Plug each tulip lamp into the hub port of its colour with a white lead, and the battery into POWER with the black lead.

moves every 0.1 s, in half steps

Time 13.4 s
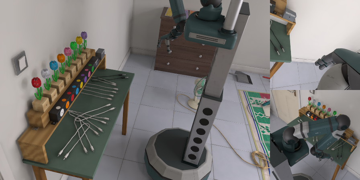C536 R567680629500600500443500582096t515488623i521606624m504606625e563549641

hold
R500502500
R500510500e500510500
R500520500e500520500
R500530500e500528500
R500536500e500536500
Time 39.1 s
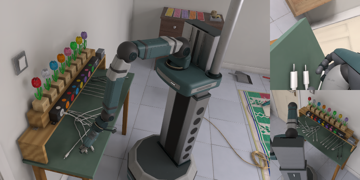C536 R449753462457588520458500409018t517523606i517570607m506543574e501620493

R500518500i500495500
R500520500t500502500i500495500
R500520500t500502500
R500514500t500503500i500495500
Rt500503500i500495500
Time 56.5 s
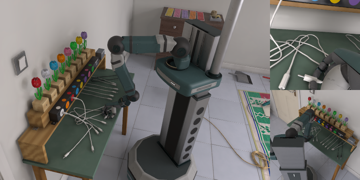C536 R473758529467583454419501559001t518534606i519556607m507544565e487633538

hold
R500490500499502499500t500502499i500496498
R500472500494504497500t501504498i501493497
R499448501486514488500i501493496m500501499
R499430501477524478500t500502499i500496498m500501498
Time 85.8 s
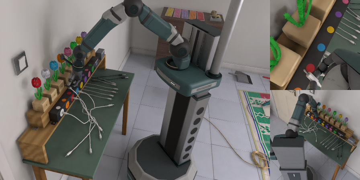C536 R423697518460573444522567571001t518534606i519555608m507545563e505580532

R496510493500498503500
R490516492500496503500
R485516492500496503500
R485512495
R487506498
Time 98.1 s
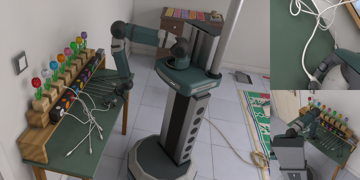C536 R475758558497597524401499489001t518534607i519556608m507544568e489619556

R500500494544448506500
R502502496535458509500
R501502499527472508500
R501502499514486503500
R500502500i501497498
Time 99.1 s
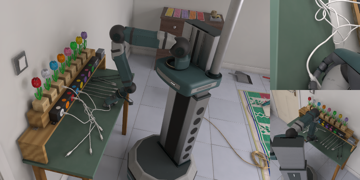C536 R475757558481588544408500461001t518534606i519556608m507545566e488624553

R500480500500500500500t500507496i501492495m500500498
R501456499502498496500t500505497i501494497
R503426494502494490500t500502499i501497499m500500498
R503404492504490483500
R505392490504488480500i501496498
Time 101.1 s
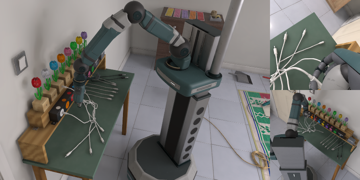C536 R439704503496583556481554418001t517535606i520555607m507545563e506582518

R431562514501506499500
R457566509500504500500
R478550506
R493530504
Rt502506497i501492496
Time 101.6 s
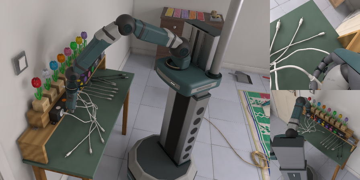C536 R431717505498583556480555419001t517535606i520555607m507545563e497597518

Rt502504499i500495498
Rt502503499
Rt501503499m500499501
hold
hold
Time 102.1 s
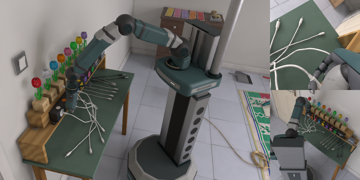C536 R431717505498583556480555419001t518534607i519555608m507545563e497597518

hold
R496502498
R493504498
R492504500
R490502501
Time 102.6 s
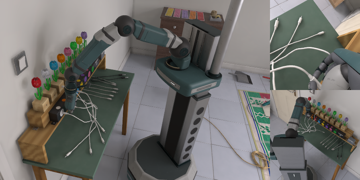C536 R430717505498583556480555419001t518534607i519555608m507544563e496599518

R489500502500502500500
R489500502
R490498504501498499500
R494498505503496494500
R496498504503494492500
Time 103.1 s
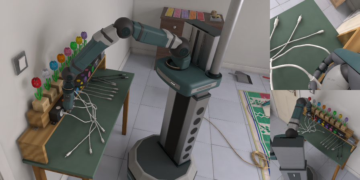C536 R427717506500582557482556419001t518534607i519555608m507544563e495601518

R497498503503492492500
R496498501502496496500
R496500501t500505498
Rt500506497i501494496
Ri501493496
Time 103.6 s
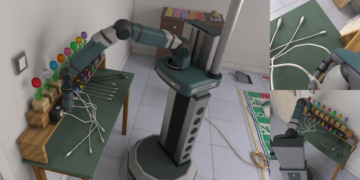C536 R427717506500581558486557419001t518534607i519555608m507544563e494603518

Rt501507497i502492496m500501499
Rt501508496
R499500501500500503500t501509496i502491496
R499500501497494511500t500506497i500494496
R500500500498486521500t500504498i499496497
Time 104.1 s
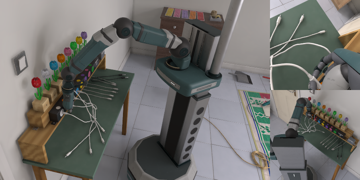C536 R426717506493582557485556418001t518534606i520555608m507545562e495601518

R499500499496480531500
R499500499495478537500i500496498m500499501
R500498500498480534500
R500498500500482527500i501495498
R500498500501490516500
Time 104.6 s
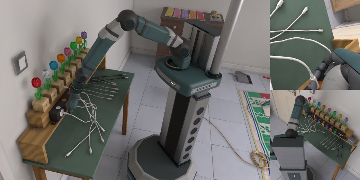C536 R425717506461577551486549414001t518534606i519556608m507544563e499592519

hold
hold
hold
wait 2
R496498501t501507497i502492495m500500501
R490498501t501511494i502488492
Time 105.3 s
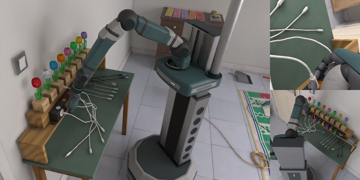C536 R425717506460577551486549414001t519534606i520555608m507544564e499592519

R486498502t501515492i503485490
R483498502500502500500t501518490i502483488m500500499
R479498503t501520488i502481486
R478498506t502523486i505478483
R483496505500502503500t501525483i505476480
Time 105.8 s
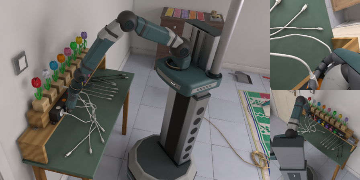C536 R423717506461577551486550414000t520535606i519555608m507544563e498593519

R483496505t502527480i506475479
hold
hold
R491496502m500501499
R499496501499500501500
R501496501
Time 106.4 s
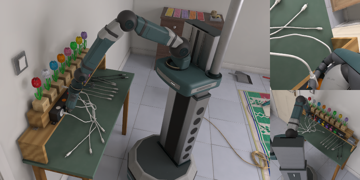C536 R423717506460577551485549414000t521536606i519556609m507545562e499593519

R503498500
R503498500
Ri507474477
R503498500500500500500
hold
Rt501521486i505479483
Rt500508496i502492496
Rt500499500i500501500
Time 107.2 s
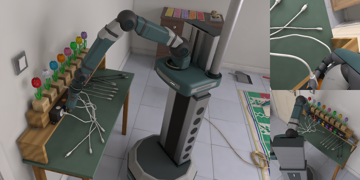C536 R423716506461577551485549414000t520535606i519556609m507545562e499593519

Rt500497500i499503500
Rt501495501i499505500
Rt498486499i498516498m500499505
Rt497486500i498514499m500499506
Rt497494499i499508499m500500506
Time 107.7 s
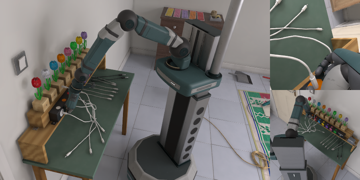C536 R423716506461577551485549414021t518521607i517570608m507544567e499592519

R499498501m500500506
Rt499503500i500501500m500500505
Rm500499505
R500500497i500502499
R501498499i499502499
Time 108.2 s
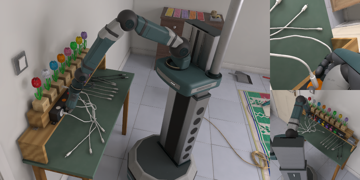C536 R423716506460577551485549414018t517523607i517570607m507544574e499592519

R509488498
R523476498
R550462501497504503500
R577456508494506505500i500500501
R600460517491510505500i500499501
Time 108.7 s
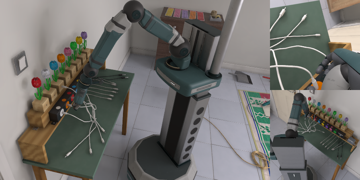C536 R436708507460577549481546413019t517523606i517572608m507544574e506582520

R610470529491516505500
R604482552488522505500i500499500
R593492572487530506500
R575502591487538509500
R560510605487542509500
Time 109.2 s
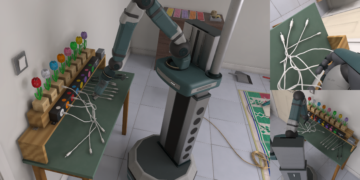C536 R462705525467580550455533417019t517523607i517571608m507544574e516568528

R547516614487546509500
R537522618487548509500
R528536617488550511500
R520552614488550514500
R508574598488544514500
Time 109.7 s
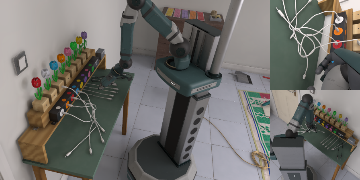C536 R471715555482584551419517444019t517523607i517571608m507544574e509574544

R495594578490536512500
R482608554491528514500
R470614533491520514500
R452610522491514511500
R434598517492510510500
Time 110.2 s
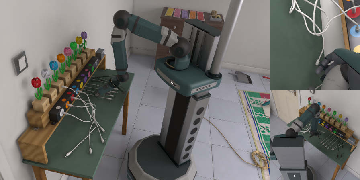C536 R462744566484587547408503462019t517523607i517571608m507544574e493605556

R410568511495504507500
R392538503
R390516489499494501500
R402506476500492500500
R431504471500492500500
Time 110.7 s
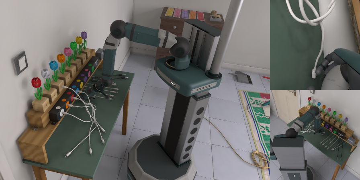C536 R436752564481587545409501459019t517523607i517571608m507544574e489617553

R457502477501494501500
R482500486
R496500493
hold
R501500499500500500500
R500500500
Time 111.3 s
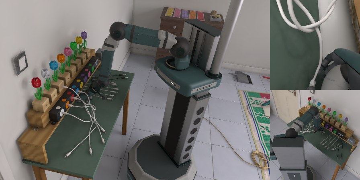C536 R432752561479587544410500457019t517523607i517571608m507544574e488619551

hold
R497504503t501505500i501495500
R494510508500502500500
R492512512i501495500
R492510512500502500500t500502500i500495500
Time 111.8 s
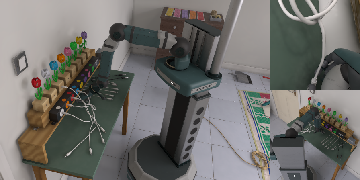C536 R431754563480587544409500458012t518528607i518565608m507544574e488621551

R495506507i500495500
Rt500502500i501495500
R500500500t500503500i501495500
Rt500504500i501495500
Rt500504500i500495500
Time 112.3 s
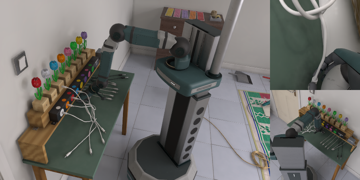C536 R430755564480587545409500459004t517532607i519558608m507544574e488622552

Rt500504500i500495500
Rt500499499i500499499
Rt501501498i501497497m500500498
R501502499m500500497
R501506499t500504499i500497499m500500497
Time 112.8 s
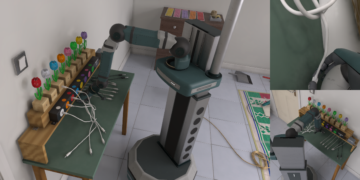C536 R431755564480587544409500459002t518533606i519556607m507544572e488622552

R503508497i500497499m500500497
R502508496m500500497
R502506496t500503499i501496498m500500497
Rm500500497
hold
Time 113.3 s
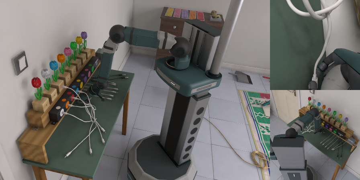C536 R431757563480587544409500459001t518534606i519556608m507544568e488623552

Rm500500497
hold
R503494500t500505498i501493497m500501498
R508482500t500507496i501491495
R531472501503498497500t500508496m500501498
R564466502506494495500t500509496i502490495
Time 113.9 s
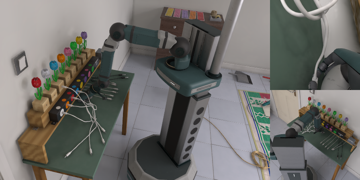C536 R434753563480587545409501458001t518534606i519556608m507545564e488619552

R589460497510490491500
R600452488513484488500
R592440476516476482500
R575424467519468480500
R554408462521462478500
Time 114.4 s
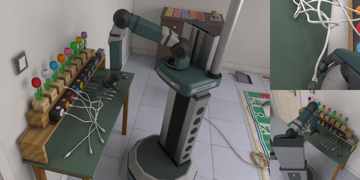C536 R458738559481583553420518443001t518534607i519555609m507545563e494599549

R530398456520458477500
R509392454520456477500
R492390453518456478500
R473396452518456481500
R451406452516456482500
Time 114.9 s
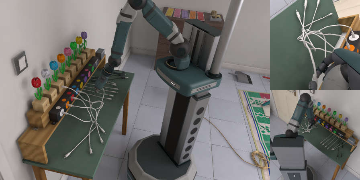C536 R459709546473577558454543422001t517534607i519555609m507545563e512571539

R425424460515462484500
R401448471512472486500
R392470485508482490500
R394486499505490493500
R415494507504494496500
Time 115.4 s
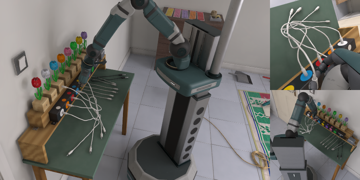C536 R434696540468574559479555419001t517534606i519555609m507545563e510573536

R443498509
R469500504
hold
hold
R500498500500500500500
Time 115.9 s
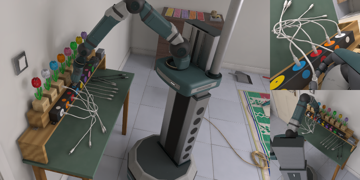C536 R426696541467574559480556419001t517534606i519555609m507545563e507577536

hold
R500500500
hold
hold
hold
hold
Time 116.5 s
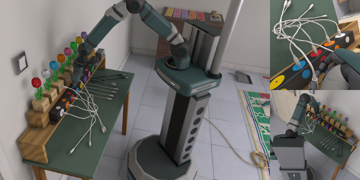C536 R426696541468574559480556419001t517534606i519555609m507545563e507577536

R500500500503492506500
R500500500507484510500
R499502499509478516500
R497502500512474519500
R496502501513476518500
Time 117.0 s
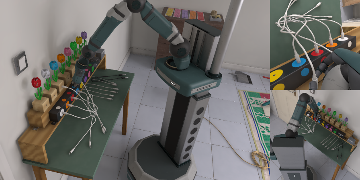C536 R425696541451566557487559421001t517534606i519555609m507545563e508575536

R496502501509482513500
R497502500505490506500
hold
R500500500500500500500
hold
hold
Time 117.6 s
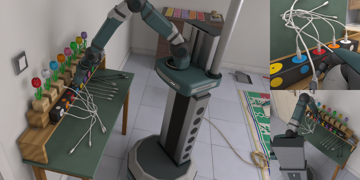C536 R423696541442560555490562422001t517534606i519555609m507545563e508575536

R494500503
R491500505
R493500504
R493498501500500503500
hold
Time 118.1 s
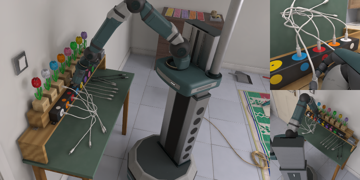C536 R422696542441559556489562422001t517534606i519555608m507545563e507576536

R496500501501498501500
R494500503
R494500503500500500500
hold
hold
Rt501508497i502490494m500500499
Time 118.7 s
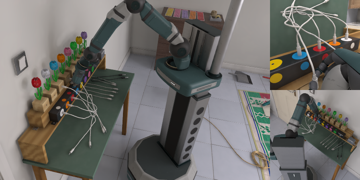C536 R421696542441559556489562423001t517534606i519555609m507545563e507576537

hold
R499498499
hold
R493500501
R489500502
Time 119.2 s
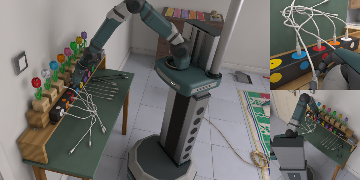C536 R420696542441559556489562423001t518534606i519555608m507545562e507577536

hold
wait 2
R499500501t500505498i501493496
R500500500t500502500i500498499
Rt500499500i500501500
Rt500496501i500503500
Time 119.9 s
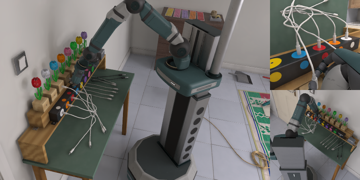C536 R420696542441558556489562423002t518534607i519556609m507545562e507577537

R500500500496506496500t500494500i500506499m500500501
R500500500492514488500t500493501i499509499m500499505
R500500500490520483500t500499499i499507499m500498507
R500500500488524478500i499503500m500498508
R500502500490522480500i499500500m499500506
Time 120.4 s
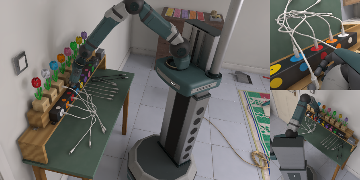C536 R421696542457569558485558420010t518528607i518565608m507543569e505578537

R500500500492518485500m499501504
R500500500496510493500i500499500m500501503
Rt499501500m500500502
hold
hold
Rt500504500i500495500
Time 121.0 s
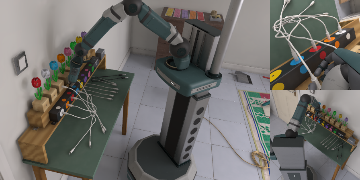C536 R421697542466573559483557420009t517530606i518564608m506543574e504580537

R500502500
Rt500504500i500495500
Ri501495500
Rt500497500i501495500
Ri501495500
